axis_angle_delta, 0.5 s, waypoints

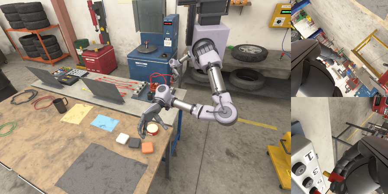R 187 -324 138, 53 69 -49, -85 42 -32, 12, tips 15 33 124, 22 60 125, 5 59 125, -12 43 55, -28 40 51. L 319 585 446, -25 95 -18, -93 -19 30, 96, tips 15 12 123, 26 -105 124, 5 -106 125, -16 -106 122, -40 -102 103. Base. Camera 270 1049 1019, 12 -78 -61, -99 -9 -8

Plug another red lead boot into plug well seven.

right position: -0.3 7.2 -0.1; rotation: 0.43 -0.11 -0.90 25.5; gripper: 0.0; thumb: 0.4 3.0 -1.3; index: -0.1 -1.7 -0.7; middle: 0.0 -1.5 -0.7; ring: 0.0 0.0 0.0; little: 0.0 0.0 0.0
left position: 0.0 0.0 0.0
base: 0.0 0.0 0.0
